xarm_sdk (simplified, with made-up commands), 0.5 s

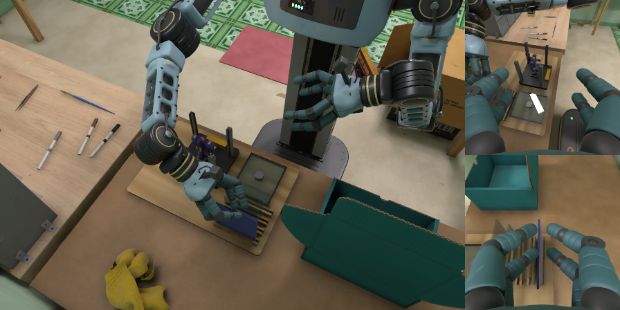R 607 22 156, 0 77 -64, 100 0 0, 10, tips 18 -14 130, 19 13 130, -19 13 130, -19 -13 130. L 378 59 285, 19 -86 -47, -98 -21 0, 83, tips 19 50 131, 19 -50 131, -19 -50 131, -19 50 131. Base. Camera 884 183 870, -47 -27 -84, -46 89 -3
right.set_servo_cartesian([606.9, 21.6, 155.8, 179.8, -50.2, 90.3])
right.set_gripper_position(80)
right.move_thumb(18.3, -14.0, 130.2)
right.move_index(18.6, 12.7, 130.3)
right.move_middle(-18.6, 13.1, 130.1)
right.move_ring(-18.6, -13.2, 130.2)
left.set_servo_cartesian([377.6, 58.7, 285.5, -179.6, -61.9, -78.3])
left.set_gripper_position(634)
left.move_thumb(18.6, 49.9, 131.1)
left.move_index(18.6, -49.7, 131.1)
left.move_middle(-18.6, -49.7, 131.1)
left.move_ring(-18.6, 49.6, 131.1)
base.move(0.0, 0.0, 0.0)

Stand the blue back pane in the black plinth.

right.set_servo_cartesian([607.2, 20.7, 146.3, 179.8, -50.1, 90.2])
right.set_gripper_position(14)
right.move_thumb(18.3, -10.6, 130.5)
right.move_index(18.6, 6.8, 129.8)
right.move_middle(-18.6, 7.7, 129.5)
right.move_ring(-18.6, -7.3, 129.7)
left.set_servo_cartesian([377.6, 58.9, 285.5, -179.6, -61.8, -78.4])
left.set_gripper_position(638)
left.move_thumb(18.6, 50.2, 131.6)
left.move_index(18.6, -50.3, 131.2)
left.move_middle(-18.6, -50.3, 131.2)
left.move_ring(-18.6, 50.3, 131.2)
base.move(0.1, 0.0, 0.0)
